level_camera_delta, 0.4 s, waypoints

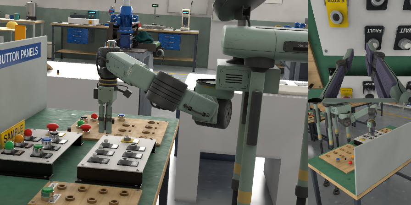R -144 435 1635, 0 100 0, -12 0 -99, 26. Base. Camera 532, 1 20 98, 100 -6 0

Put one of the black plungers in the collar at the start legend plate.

R490520649500500500500 B500500500
